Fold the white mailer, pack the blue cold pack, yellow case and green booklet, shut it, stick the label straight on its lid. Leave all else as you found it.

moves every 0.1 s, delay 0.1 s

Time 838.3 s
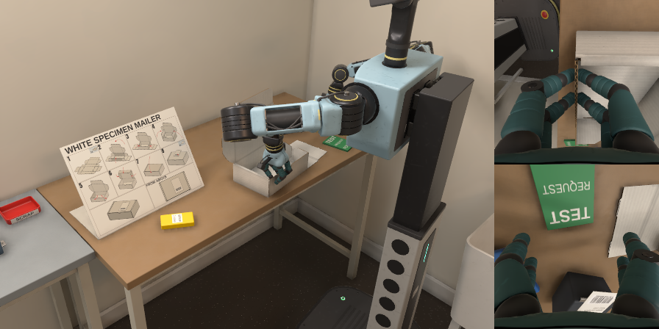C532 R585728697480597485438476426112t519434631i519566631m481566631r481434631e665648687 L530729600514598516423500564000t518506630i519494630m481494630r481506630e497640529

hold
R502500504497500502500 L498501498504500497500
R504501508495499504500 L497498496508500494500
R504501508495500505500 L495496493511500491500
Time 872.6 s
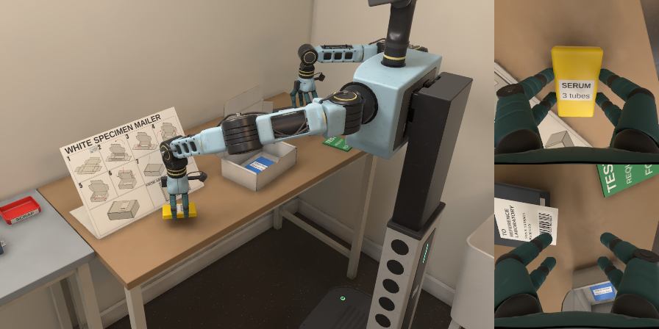C532 R560705692501600500552500415059t519462631i519537631m481538631r481462631e637649692 L450729558500600500515500401050t518533631i519467631m481466631r481533631e500639512

L542479549500516500500
L545482552500517500500
L547483553500517499500
L547483553500517499500e494492525
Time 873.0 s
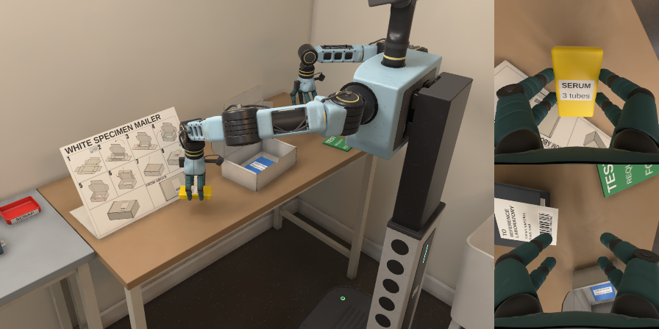C532 R560706692501600500552500415059t519462631i519537631m481538631r481462631e637649692 L463722574500600500498500400050t518533631i519467631m481466631r481533631e499634514

L548484552500517499500e494490529
L548485552500517500500
L549486551500517500500
L549487551500517500500
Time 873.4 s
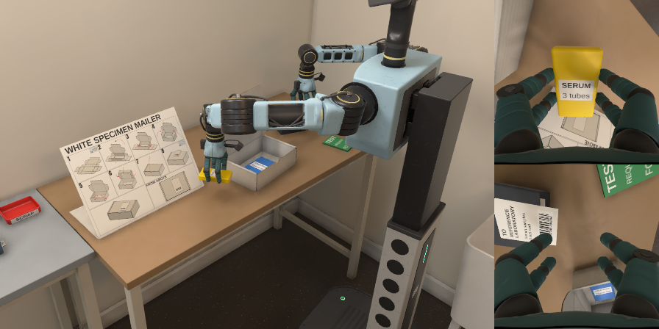C532 R560706692501600500552500415059t519462631i519537631m481538631r481462631e637649693 L479717591500600499478499402050t518533631i519467631m481466631r481533631e497631522

L549489552501517499500
L549492552501517499500e501496548
L547495553501517499500
L546497553500517500500
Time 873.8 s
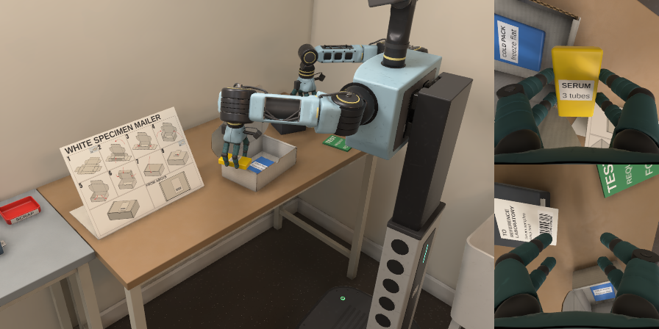C532 R560706692501600500552500415059t519462631i519537631m481538631r481462631e637650693 L495714609500600499460499408050t518533631i519467631m481466631r481533631e496630536

L546498554501516500500
L545500552501516500500
L539500546501514499500e515507548
L531500536501512499500e514505538
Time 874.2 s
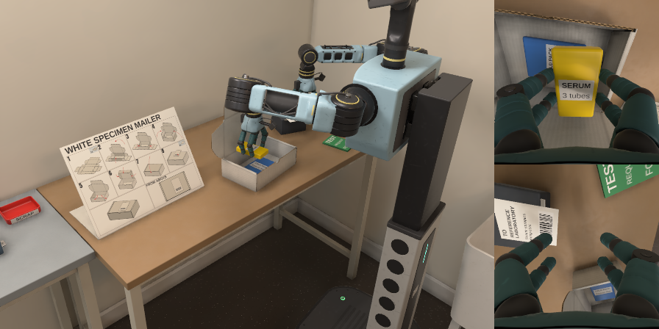C532 R560706692501600500552500415059t519462631i519537631m481538631r481462631e637650693 L510714626500600499443499418050t518533631i519467631m481466631r481533631e499631553

L520500522
hold
L503499502
hold
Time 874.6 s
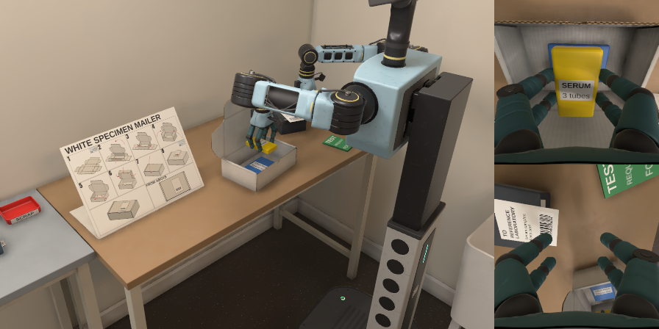C532 R560706692500600500552500415059t519462631i519537631m481538631r481462631e637649693 L516714634501600499437500423050t518533631i519467631m481466631r481533631e503632563

hold
hold
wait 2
L499500498
L499500497
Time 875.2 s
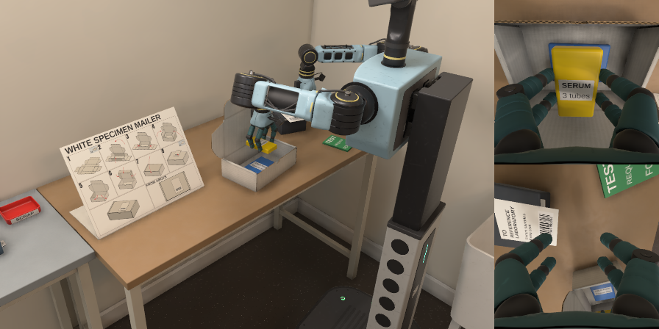C532 R560706692500600500552500415059t519462631i519537631m481538631r481462631e637649693 L516714634501600500437500423050t518533631i519467631m481466631r481533631e503632563

hold
hold
hold
L499510501
L497522503
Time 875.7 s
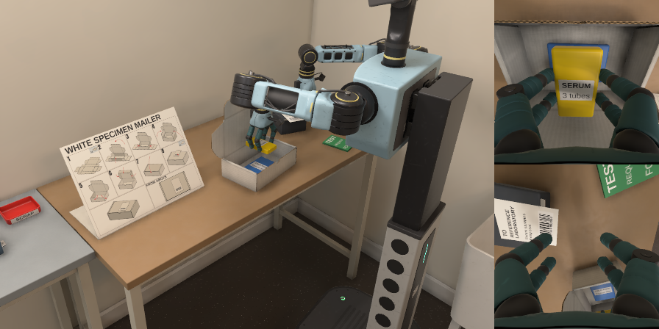C532 R560706692500600500552500415059t519462631i519537631m481538631r481462631e637649693 L516714634501600500437500423050t518533631i519467631m481466631r481533631e503632563

L497534503
L497538502
L499536500
L500531499e506517509
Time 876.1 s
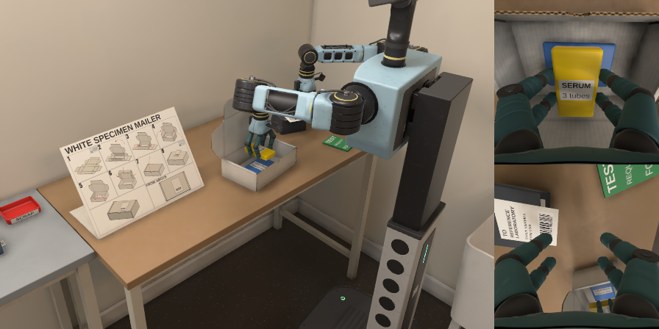C532 R560706692500600500552500415059t519462631i519537631m481538631r481462631e637649693 L515723635501600499437500422050t518533631i519467631m481466631r481533631e504638565

L500524498
L500518499
L500511498
L500505499
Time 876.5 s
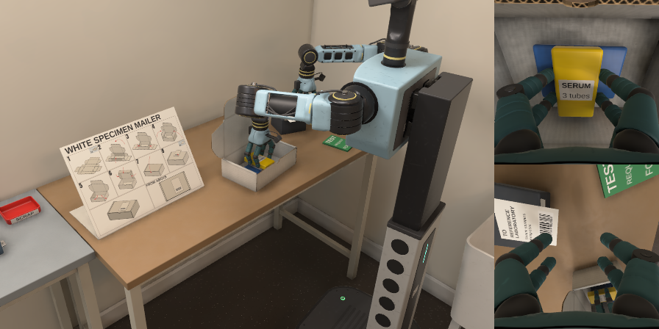C532 R560706692500600500552500415059t519462631i519537631m481538631r481462631e637649693 L515733635501600500437500422050t518533631i519467631m481466631r481533631e506643567

hold
hold
hold
R509504497500507500500t500488500i500512500m500512500r500488500 Lt500493499i500512498m500512498r500489498
R517509495500515500500t500479501i500524500m500523500r500477500 L500497498t500499500i500499500m500499500r500499500
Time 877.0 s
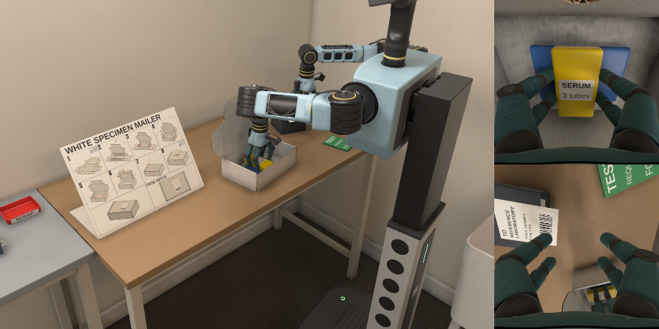C532 R560706692500600500552500415059t519462631i519537631m481538631r481462631e637649693 L514734635501600500437500422050t518533631i519467631m481466631r481533631e506644568

R524514494501521500500t500480500i500522500m500522500 L501484498t500502500i500498500m500498500r500502500
R527515493501523500500t500487500 L501469498t500504500i500496500m500496500r500504500
R527515493500523500500 L502453498t500510500i500491500m500491500r500510500
R527515493500523500500 L500446495t500503500i500498500m500498500r500503500e492470489
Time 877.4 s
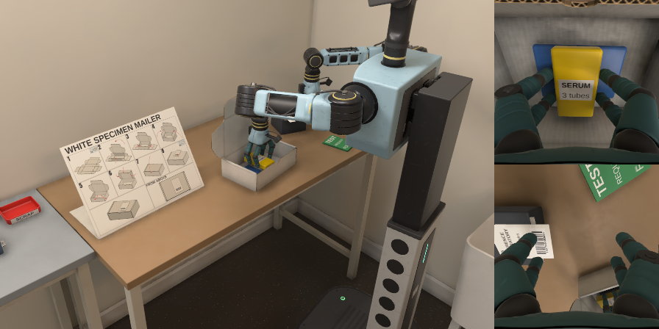C532 R566710691500600500535500406101t519441631i519559631m481559631r481441632e643650692 L515730635501600500437500423055t518535631i519464631m481463631r481535631e505641567

R527515493500523500500 L491451482e489470478
R527515493500523500500 L481461465
R526516493500523500500 L470474451m500502500
R526515493500523500500 L462483444
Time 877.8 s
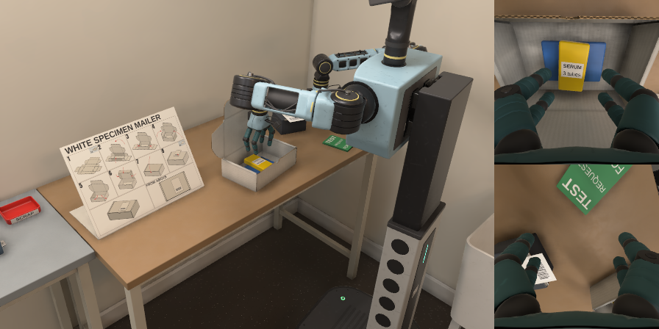C532 R575715689500600500509500400105t519439631i519561631m481561631r481440631e651650691 L512714631500600500437500422061t518539631i519461631m481461631r481539631e502632560

R526515493500523500500 L456488442e489490445
R527515493500523500500 L454490442
R527515493500523500500 L453490443
R527515493500523500500 L454490446
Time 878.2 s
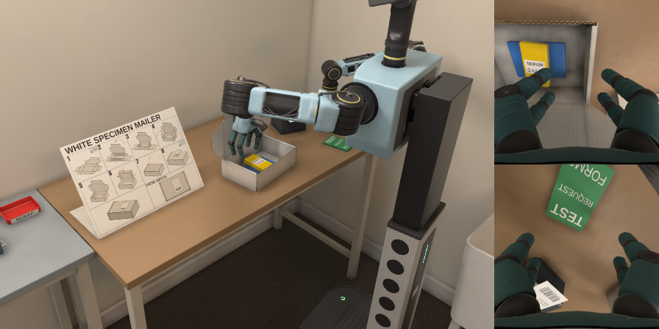C532 R584720687500600501482501402106t519439631i519561631m481561631r481440631e659649690 L499709613501600501437501423061t518539631i519462631m481461631r481538631e497628541

R526515494500523499500 L459491454
R526515494500522500500 L466493463
R525515494500522500500 L479496477
R524514495500520500500 L489498488
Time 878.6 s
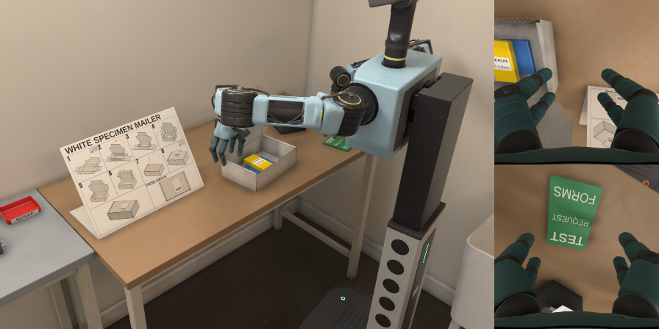C532 R592725685500600501457501410106t519439631i519561631m481561631r481440631e665647688 L485706598501600501437501423061t518539631i519462631m481462631r481538631e497628525

R518510496499514500500
hold
R503501499500503500500
R501500499
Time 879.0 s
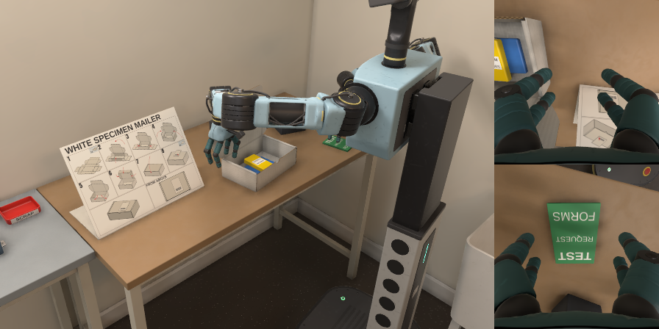C532 R599729684500600500441500419106t519439631i519561631m481561631r481440631e669645686 L482706595501600500437501422061t518539631i519462631m481462631r481538631e497628523

hold
L501499499
hold
hold
R500499498 L502499500
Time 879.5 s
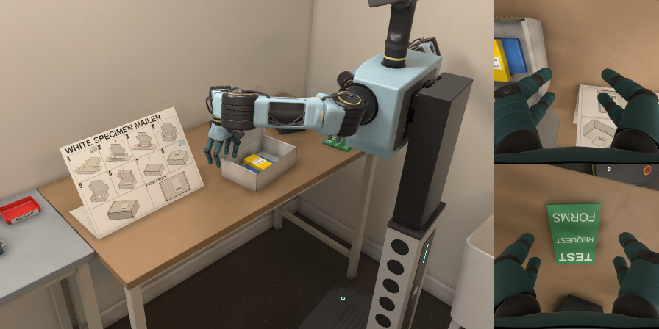C532 R599729684500600500441501420106t519439631i519561631m481561631r481440631e669645686 L482706595501600500437500423061t518539631i519462631m481462631r481538631e497628523

hold
hold
hold
hold
R501509501500499500500t500504500i500495500m500495500r500504500
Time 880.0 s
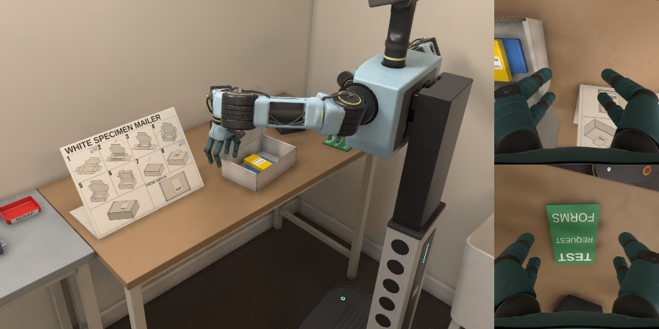C532 R599729683500600500441501419106t519439631i519561631m481561631r481440631e669645686 L482706595501600500437500423061t518539631i519462631m481462631r481538631e497628523

R501517503
R502522503t500504500i500495500r500504500
R501522502t500502500i500499500m500499500r500501500
R501520501t500504500i500493501m500493501r500507501
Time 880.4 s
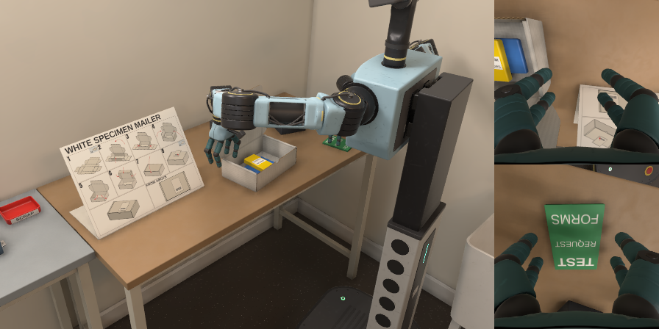C532 R599734684501600500441500419096t519443631i519556631m481556631r481444631e668647686 L482706595501600500437500422061t518539631i519462631m481462631r481538631e497628523

R501517499t500502500i500499500m500498500r500502500
R501511499t500505501i500491501m500491501r500509501
Rt500499500i500501500m500501500r500498500
Rt500499499i500502499m500502499r500498499
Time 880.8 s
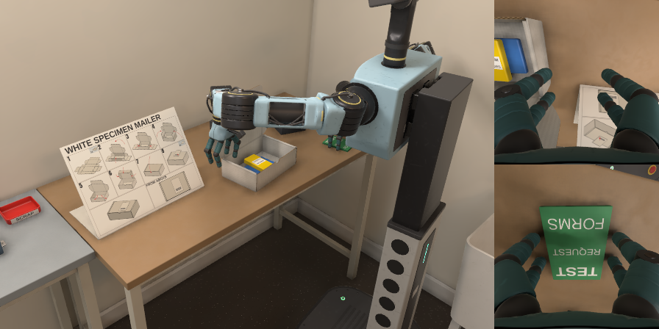C532 R599740684501600500441501419088t519447632i519551632m481551632r481449632e667649686 L482706595501600500437500422061t518539631i519462631m481462631r481538631e497628523

Rt500503499i500497499m500497499r500502499
Rt500510499i500490499m500491499r500509499
Rt500512500i500489500m500489500r500511500
Rt500501500i500499500m500499500r500501500
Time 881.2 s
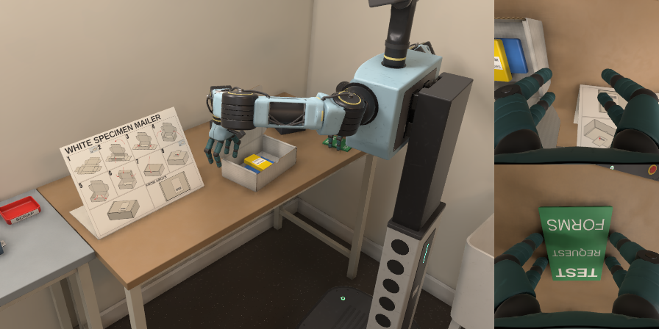C532 R599740684500600500441501419079t519452631i519547631m481547631r481452631e667650686 L482706595501600500437500422061t518539631i519462631m481462631r481538631e497628523

Rt500504501i500492501m500492501r500507501
Rt500511501i500482500m500482500r500517500
Rt500517499i500474498m500474498r500525498
Rr500525498
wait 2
R500490499
R499479498
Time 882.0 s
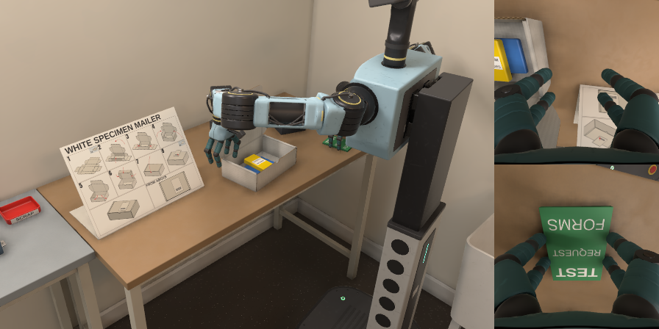C532 R599740684501600500441501419074t519455631i519545632m481545632r481454631e667650686 L482706595501600500437500422061t518539631i519462631m481462631r481538631e497628523

R493469495
R486466491
R472469482e481503507
R459474475500501500500
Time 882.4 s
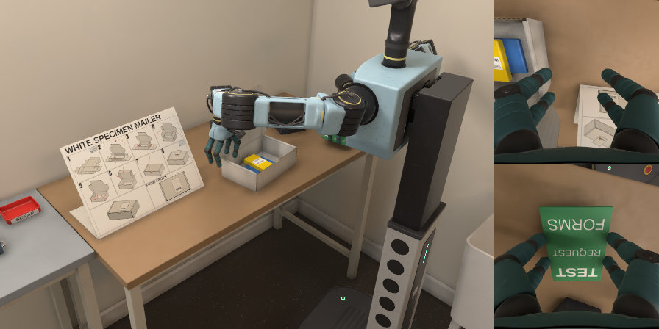C532 R596731683500600500441501419074t519455631i519545632m481545632r481454631e667647687 L482706595501600500437500422061t518539631i519462631m481462631r481538631e497628523

R450478470
R445480467
R444481466500501500500
R444481465
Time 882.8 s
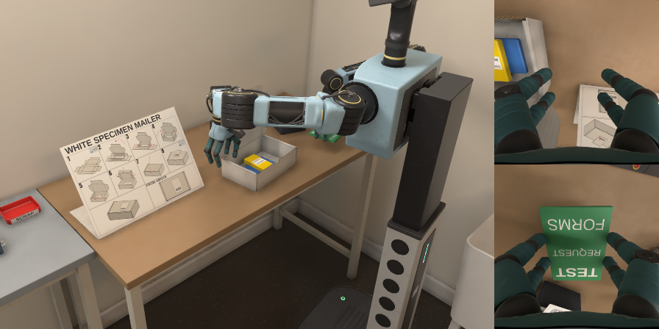C532 R580723673501600500441501420074t519455631i519545632m481545632r481454631e655653690 L482706595501600500437500422061t518539631i519462631m481462631r481538631e497628524

R445482465500502501500
R445483465
R445486464
R444489464500501501500
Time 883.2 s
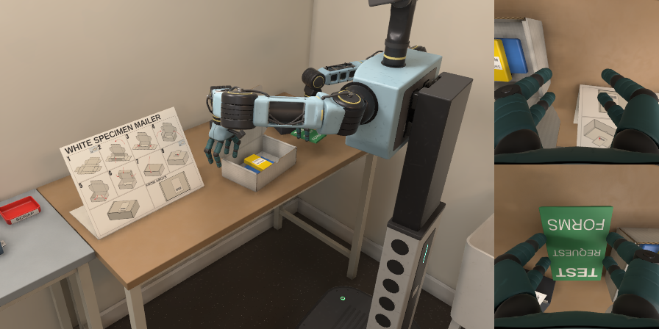C532 R561718662501600500439501421074t519455631i519545632m481545632r481454631e635659689 L482706595501600500437500422061t518539631i519462631m481462631r481538631e497628524

R444492463e436505479
R444495462500501501500
R445497462500501501500
R445499462
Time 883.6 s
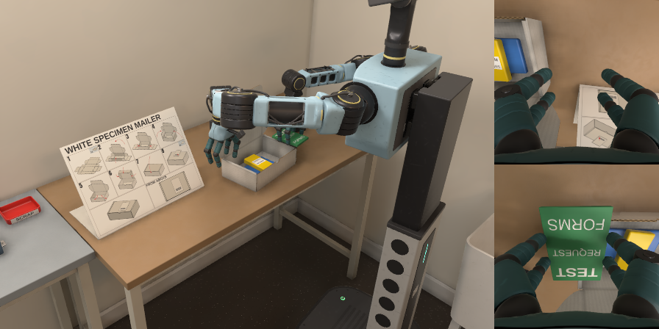C532 R542715650501600500438501421074t519455631i519545632m481545632r481454631e614662683 L482706595501600500437500422061t518539631i519462631m481462631r481538631e497628523

R446499463500501501500
R448500465500501501500
R455499470
R465500476500501501500
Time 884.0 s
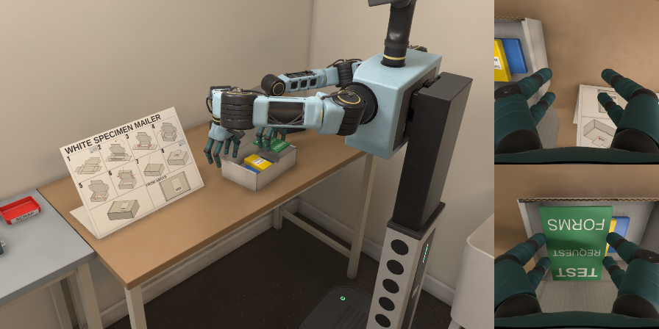C532 R523715639502600500437501422074t519455631i519545632m481545632r481454631e595662671 L482706595501600500437500422061t518539631i519462631m481462631r481538631e497628523

R479500486
R490500494
hold
hold
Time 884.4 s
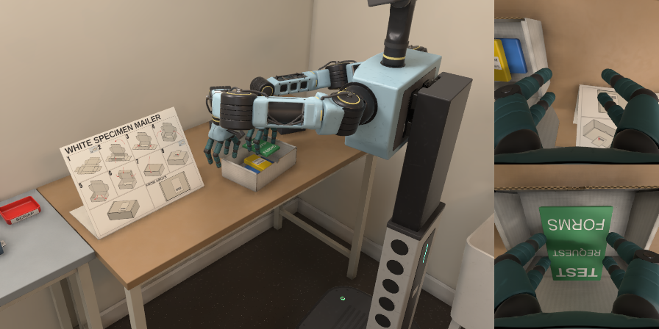C532 R516715633501600500437501422074t519455631i519545632m481545632r481454631e587660662 L482706595501600500437500422061t518539631i519462631m481462631r481538631e497628523

R502500501500500501500
hold
hold
hold
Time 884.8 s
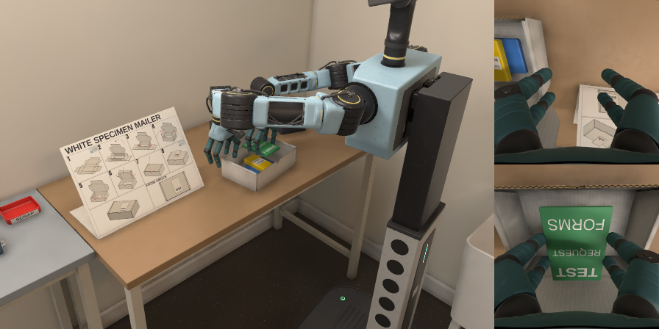C532 R516715634501600500437501422074t519455631i519545632m481545632r481454631e587660662 L482706595501600500437500422061t518539631i519462631m481462631r481538631e497628523

hold
hold
R502499501
hold
hold
R502499501
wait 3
R500512501
R498525502500501500500
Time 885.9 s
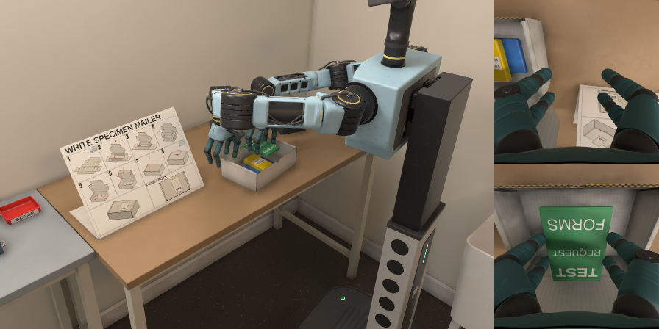C532 R516715634501600500437500422074t519455631i519545632m481545632r481454631e587660663 L482706595501600500437500422061t518539631i519462631m481462631r481538631e497628523

R498533502
R499533502
R500528501
R500522501
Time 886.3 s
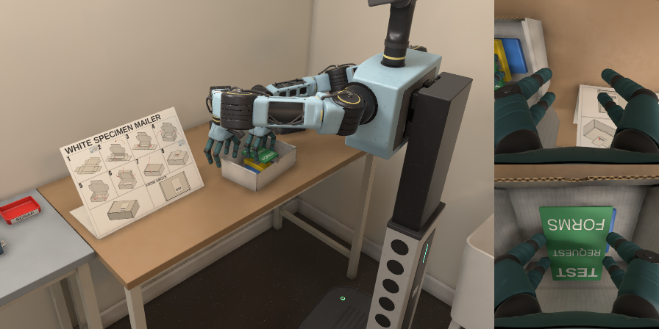C532 R515725635501600500436501423074t519455631i519545632m481545632r481454631e587663660 L482706595501600500437500422061t518539631i519462631m481462631r481538631e497628523

R501514501
hold
R502501500
hold
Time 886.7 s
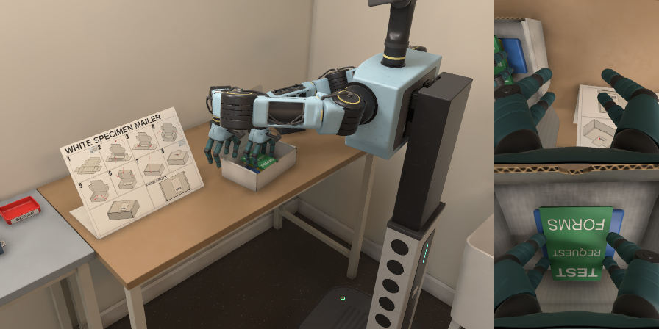C532 R514731635501600500436501423074t519455631i519545632m481545632r481454631e587665658 L482706595501600500437500422061t518539631i519462631m481462631r481538631e497628523

hold
hold
Rt500508500i500487500m500488500r500512500 Lt500488500i500512500m500512500r500488500
Rt500499500i500501500m500501500r500499500
Rt500498500i500502500m500502500r500498500 Lt500488500i500512500m500512500r500488500
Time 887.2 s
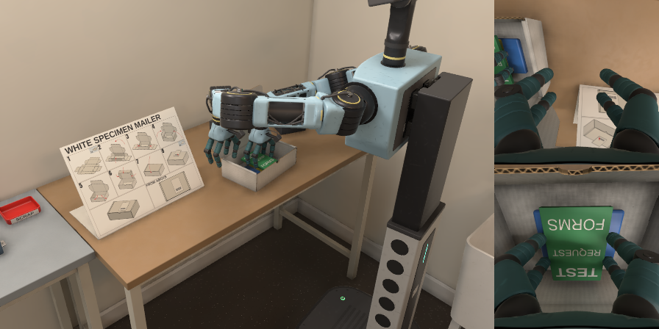C532 R515731635501600500436501423075t519454631i519545632m481545632r481454631e587665658 L482706595501600500437500422051t518533631i519466631m481466631r481534631e497628523

Rt500496500i500504500m500504500r500496500 Lt500496500i500506499m500506499r500494499
Rt500490500i500509500m500509500r500491500 Lt500498500i500503500m500503500r500497500
Ri500509500m500509500r500491500 Lt500495499i500509498m500509498r500491498
Rt500494500i500506499m500506499r500494499 Lt501500500i500501500m500501500r500499500
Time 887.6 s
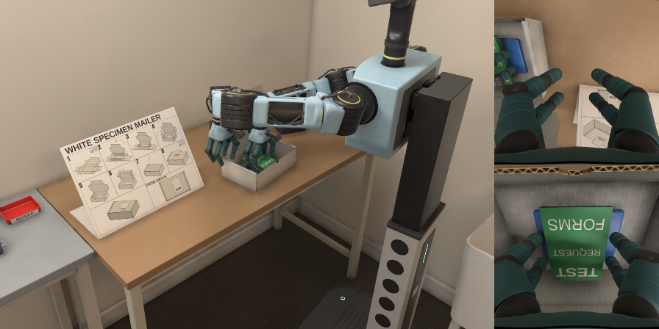C532 R515731635501600500436501423088t519447631i519551632m481551632r481448632e587665658 L482706595501600500437500422035t518526631i519474631m481474631r481525631e497628523

Rt500499500 Lt500500501
R502494500 Lt500502501
R502483500
R502469499e498487509
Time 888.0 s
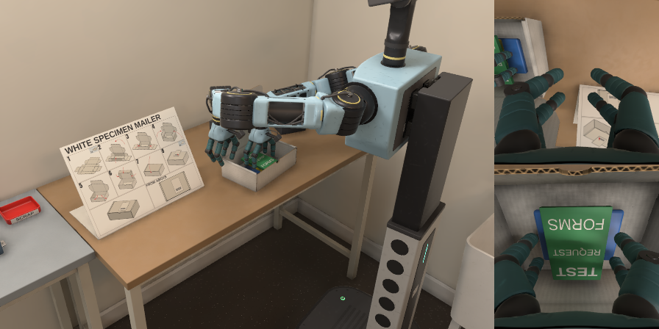C532 R515730635501600500436501423095t519444631i519555631m481555631r481444631e587665658 L482706595501600500437500422033t519525631i519476631m481476631r481524631e497628523

R503455499e497481512
R507453501500496501500t500513500i500487500m500487500r500513500
R514459504501489502500
R520470507501482503500t500512500i500487500m500487500r500513500
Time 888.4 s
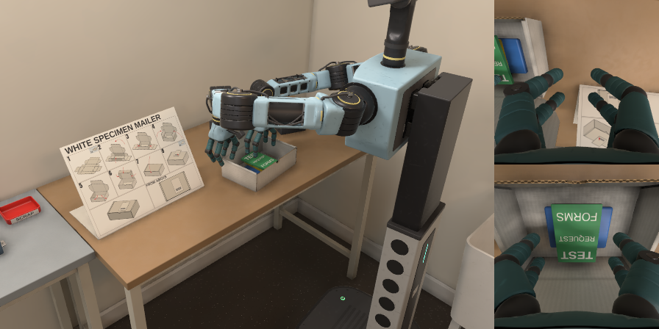C532 R515716635500600501438500422084t519450631i519550631m481550631r481449631e587661662 L482706595501600500437501422033t519525631i519475631m481475631r481524631e497628523

R524480509502479503500t500512500i500488500m500488500r500513500
R525486510501477504500t500512500i500488500m500488500r500513500
R525489510501477504500t500512500i500488500m500488500r500512500
R525490510501477504500t500512500i500488500m500488500r500512500
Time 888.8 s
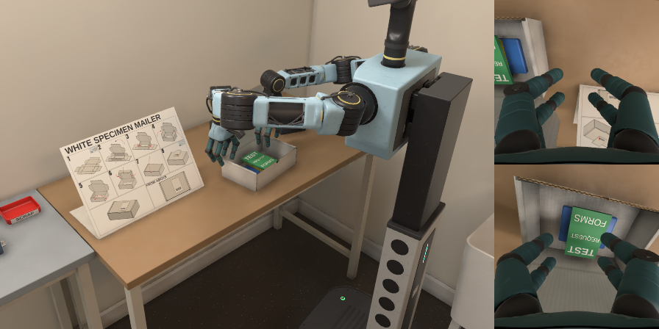C532 R523710637495600502458499409055t519465631i519536631m481536631r481464631e593658671 L482706595501600500437501423033t519525631i519475631m481475631r481524631e497628523

R526490510501477504500t500503500i500496500m500496500r500504500
R526490510501477504500t500507498i500488498m500488498r500512498
R525490509500477504500t500502500i500497500m500497500r500502500
R525490509500478504500t500508499i500489498m500489498r500510498
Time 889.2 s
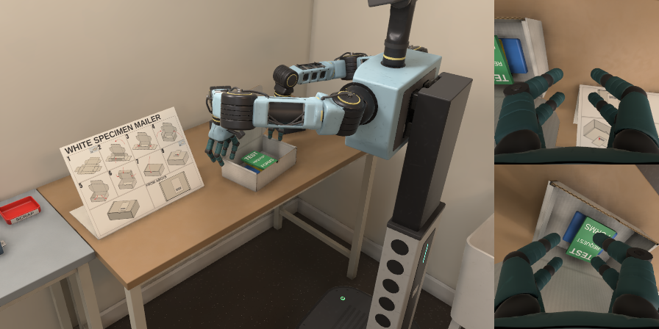C532 R530706641489599501483499401036t519474630i519526630m481526630r481474630e601658678 L482706595501600500437501422033t519525631i519475631m481475631r481524631e497628523

R524490509500478504500t500500501i500501501m500501501r500500501
R520492508500482503500t500504499i500493499m500493499r500507499
R513495505t500497501i500504501m500503501r500497501
hold
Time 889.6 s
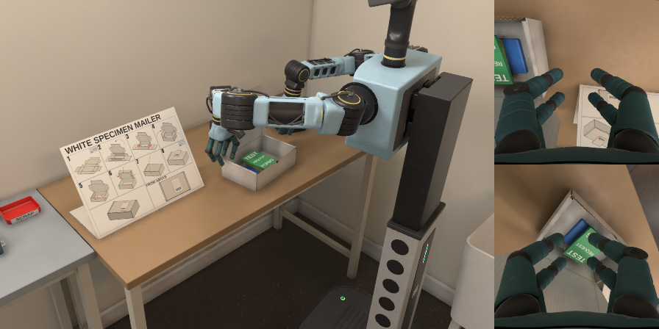C532 R537703643485599498507499400027t519477630i519521630m481521630r481479630e610656684 L482706595501600500437500422033t519525631i519475631m481475631r481524631e497628523

hold
Rt500499500
Ri500501500
Rm500501500
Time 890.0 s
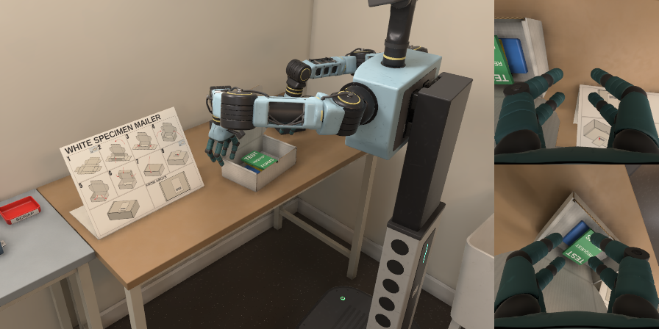C532 R538703644485599497509499400034t519475631i519525631m481524631r481475631e612656685 L482706595501600500437500422033t519525631i519475631m481475631r481524631e497628523

R502494500e499493500 L501494500e500493503
R501486500e499485500 L501486500e500484503
R501477500e499477500 L501476500e500476502
R501472500e499473500 L502471499e500473501
R502472500e500473500 L502471499e500474501
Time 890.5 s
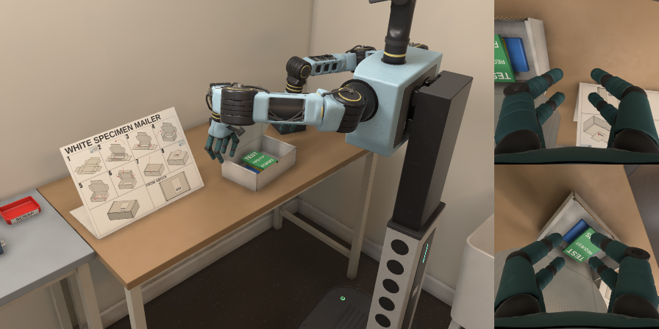C532 R538700644485599497509499400034t519475631i519525631m481525631r481475631e612652685 L482702595501600500437500423033t519525631i519475631m481475631r481524631e497624524

R502477500e500476500 L502477499e499476502
R501486500 L501486500
R501494500 L501494500
hold
